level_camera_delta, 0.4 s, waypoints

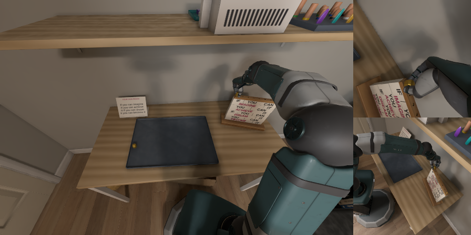R 361 430 569, 31 95 5, -16 0 99, 17, tips 15 29 124, 16 62 125, 4 62 125. Base. Head 26 49. Camera 1437, 0 75 66, 100 0 0

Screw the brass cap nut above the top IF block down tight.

R502499500500500500484t504531487i504479492m501488494 B500500500
